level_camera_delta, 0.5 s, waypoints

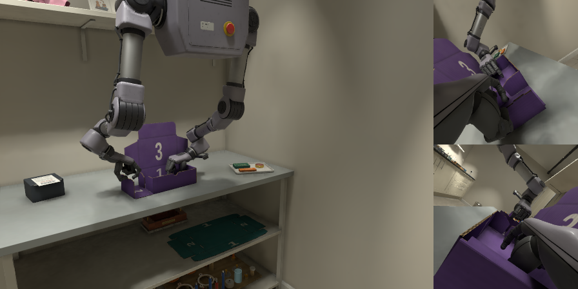R -210 435 1289, -34 90 -28, -70 -44 -56, 13, tips 16 27 124, 22 67 125, 5 43 74, -11 40 66, -27 37 59. L -372 401 1157, 9 99 8, -77 12 -63, 3, tips 17 -37 100, 23 -68 109, 5 -43 74, -11 -40 66, -27 -38 59. Base. Camera 461, 0 21 98, 100 0 0

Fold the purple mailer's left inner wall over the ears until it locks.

R502506499500500501522t495479501i500500500m500500499r500501499l500500500 L502507498500500500522t496523513i500500501m500500500r500500500l500500499 B500500500
